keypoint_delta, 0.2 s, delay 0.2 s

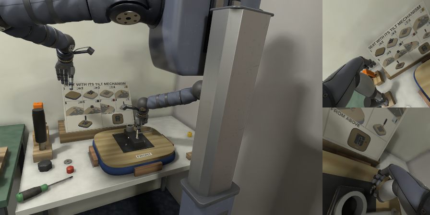R -95 511 1095, 0 100 0, -14 0 99, 15, tips 16 31 124, 24 61 125, 6 62 126, -10 41 62, -22 40 56. L -421 233 940, 0 100 0, 47 0 -88, 96, tips 15 12 123, 21 -106 124, 4 -106 125, -13 -107 122, -28 -104 102. Base. Camera 589, 3 31 95, 100 -8 0

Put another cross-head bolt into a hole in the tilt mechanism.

R500498500501501492499500508t499495500i500502500m500503500r500500502l501499504 L500500500500500500500500500 B500500500
